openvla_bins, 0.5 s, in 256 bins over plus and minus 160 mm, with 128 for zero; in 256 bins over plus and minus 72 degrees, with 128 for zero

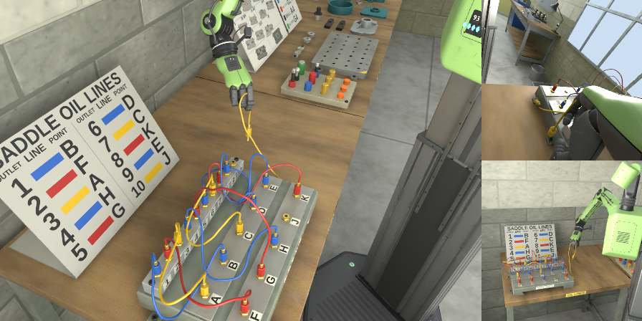R 7 -139 981, 8 81 59, 36 53 -77, 14, tips 17 26 106, 17 67 108, 6 44 75, -10 40 66. Base. Camera 706, 3 -76 -65

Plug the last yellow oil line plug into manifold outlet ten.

94 126 171 136 164 170 37 128 128 128 128 128 128 128 128 128 128 128 128 128 128 128
